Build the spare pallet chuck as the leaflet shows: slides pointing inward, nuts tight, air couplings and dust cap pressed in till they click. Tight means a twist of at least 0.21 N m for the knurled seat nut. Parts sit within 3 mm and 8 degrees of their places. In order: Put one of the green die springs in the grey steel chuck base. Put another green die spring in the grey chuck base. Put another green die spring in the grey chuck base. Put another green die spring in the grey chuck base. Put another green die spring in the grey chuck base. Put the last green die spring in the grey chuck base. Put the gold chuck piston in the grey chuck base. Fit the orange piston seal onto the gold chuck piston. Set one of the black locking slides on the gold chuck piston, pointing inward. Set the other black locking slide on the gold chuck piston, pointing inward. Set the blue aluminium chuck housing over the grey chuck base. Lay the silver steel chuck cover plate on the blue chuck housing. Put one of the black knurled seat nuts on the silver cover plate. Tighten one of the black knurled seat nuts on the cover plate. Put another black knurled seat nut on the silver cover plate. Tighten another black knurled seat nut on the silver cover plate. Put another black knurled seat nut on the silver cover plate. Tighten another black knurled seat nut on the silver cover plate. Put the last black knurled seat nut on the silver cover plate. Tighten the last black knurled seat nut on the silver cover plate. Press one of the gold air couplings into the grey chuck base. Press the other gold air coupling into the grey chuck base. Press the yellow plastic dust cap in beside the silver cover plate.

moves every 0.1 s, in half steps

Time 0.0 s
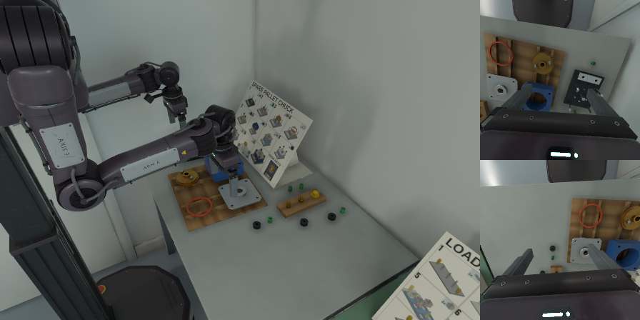C538 R483659428500600500449500586110e411613377 L437659505500600500449500586110e358613465

R498498499 L498498499
R498504499 L498504499
R498520499e502518501 L499518498e502518501
R498536501e502536501 L499536498e502536501
R500542500e502544501 L498544501e502544501
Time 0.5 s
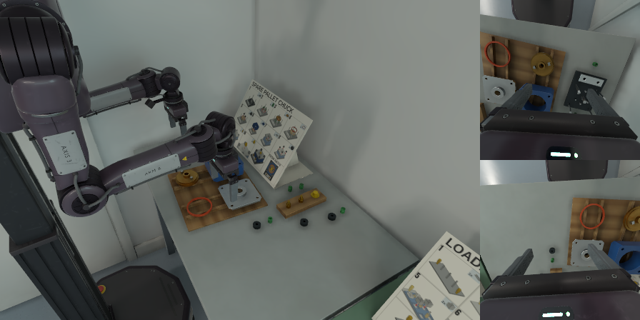C538 R483665429500600500449500586110e411616377 L437665505500600500449500586110e357616465

R500540500e502542501 L498540501e502542501
R498530499e501540504 L499530498e504540499
R498514499e501524504 L499514498e504524499
hold
hold
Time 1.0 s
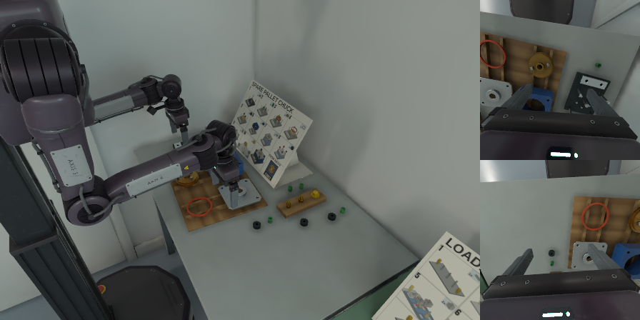C538 R483670429500600500449500586110e411624377 L437670505500600500449500586110e358624465

hold
hold
L499500502500496500460
L500502506500490500460
L499504513500482500460
L501506518500476500460
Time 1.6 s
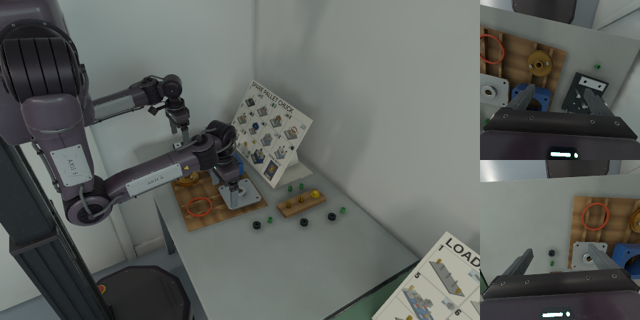C538 R483671429500600500449500586110e411624377 L437671507500600500442500582092e358624466

L502510522500470500460
L504512528502466499460
L503512532502464499466
L503512534499464498500
L505514538499464498500
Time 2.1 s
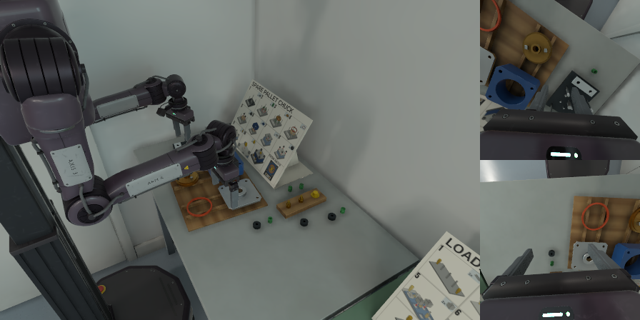C538 R483671429500600500449500586110e411624377 L438675515500600500419500559039e360624470

L507516546500464500500
L501522556500464500500
L494524560502466499500
L476522555502472499500
L454518542500476500500
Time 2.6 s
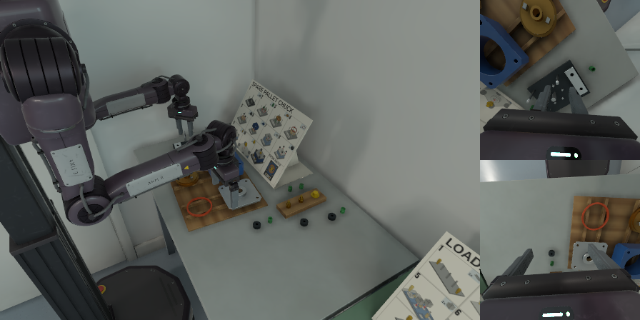C538 R483671429500600500449500586110e411624377 L437681530500600500405500530036e365624475

L429512520500478500500
L413506500502480499500
L412504489502484499500
L422510489500488500500
L445528490500490500500
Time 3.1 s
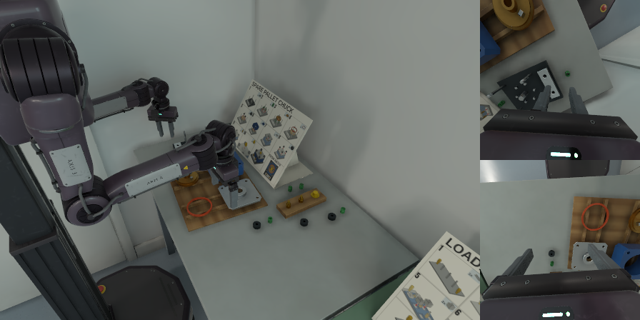C538 R483670428500600500449500586110e411624377 L416684531501600500401501513036e354624465

L467548495500492500500
L485560498
L496560499501498502500
L498546499
L498526499
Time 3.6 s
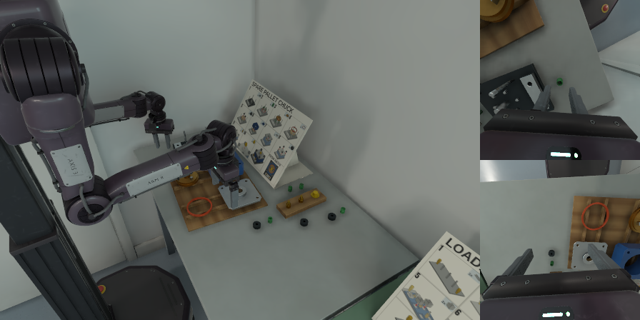C538 R483671429500600500449500586110e411624377 L411699531500600500400500509036e352624465

L499510498
hold
hold
hold
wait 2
L497498497
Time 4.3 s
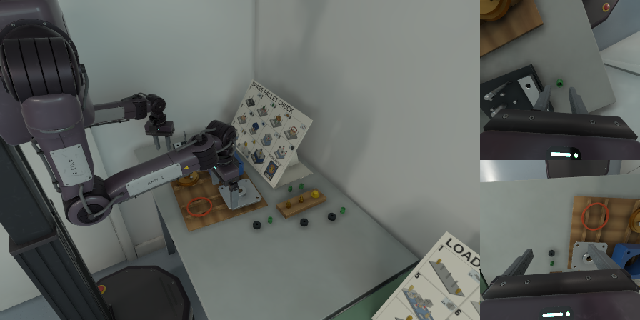C538 R483671429500600500449500586110e411624377 L411700531500600500400500509036e352624465

hold
L499498498
hold
hold
L499510498
L499522498
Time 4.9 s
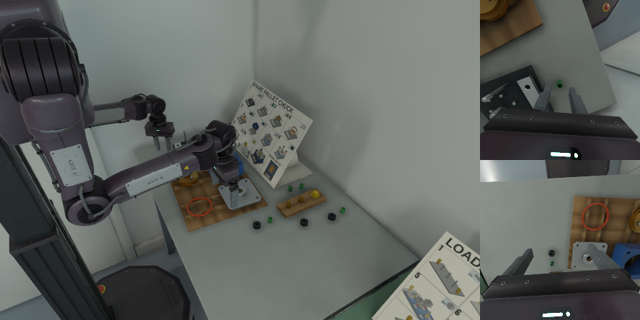C538 R483671429500600500449500586110e411624377 L411702531500600500400500509036e353624465

L502532499
L500536500
L500530500
L499520498
hold
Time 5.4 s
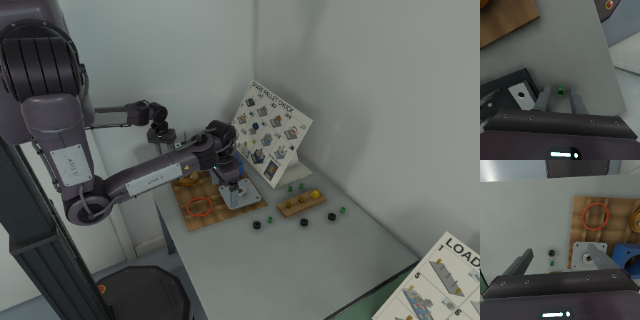C538 R483671429500600500449500586110e411624377 L412710531500600500400500509036e354624468

hold
L499498498499500498464
hold
hold
hold
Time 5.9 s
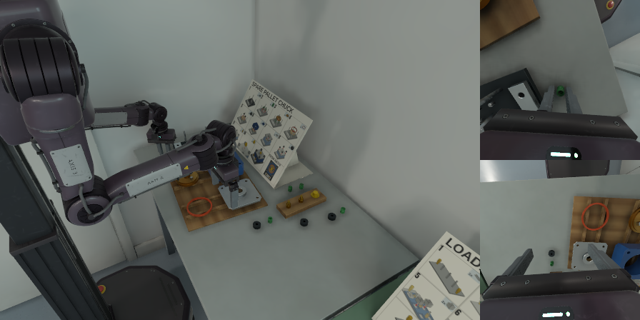C538 R483671429500600500449500586110e411624377 L412709531500600500400500509016e354624467

hold
hold
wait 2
L498484499
L498468499
L500446500500498500500
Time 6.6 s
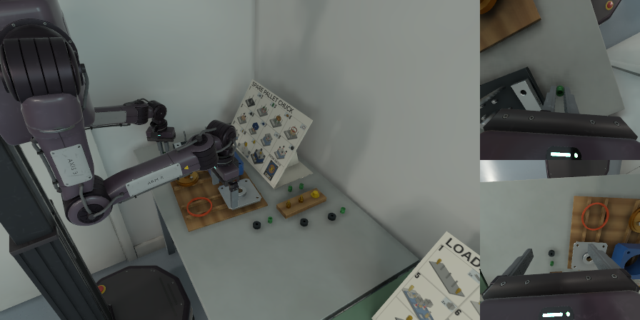C538 R483671429500600500449500586110e411624377 L412706531501600500400501509014e354624466

L502426501500494500500
L515418508501486502500
L533420520501482502500
L556436536500480500500
L571458546500480500500
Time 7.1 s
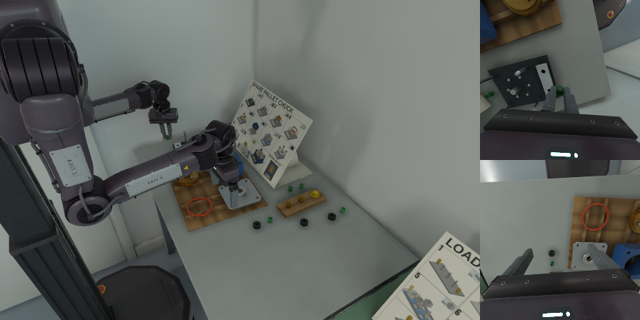C538 R483671428500600500449500586110e411624377 L419686536500600500400500496014e357624469

L583478551500482500500
L582492554500482500500
L571500545499486498500
L553504535501490498500
L533522520502492499500
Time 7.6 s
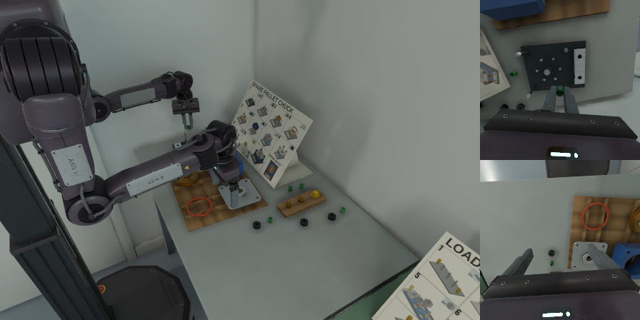C538 R483671429500600500449500586110e411624377 L439684549500600499402500481014e375622486

L515544508502494499500
L504560501
L499562498
L499548496
L499528498
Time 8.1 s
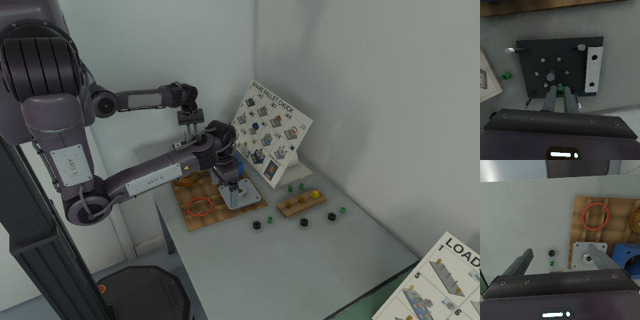C538 R483671429500600500449500586110e410624377 L441699550500600500402500478014e379620488

L499510498
hold
hold
hold
hold
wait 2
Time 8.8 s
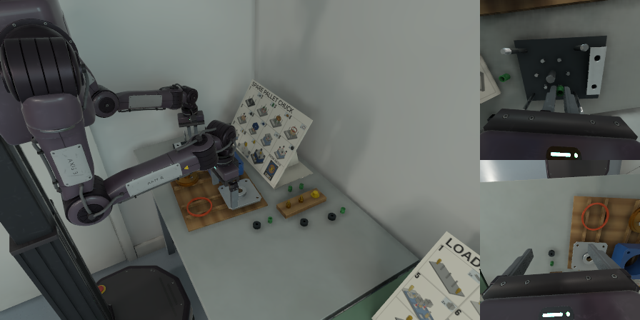C538 R483671429500600500449500586110e410624377 L441701550500600500402500478014e380620489

L498508499
L495518497
L496520499e504494513
L498516499e504494513
L498508499e507498509
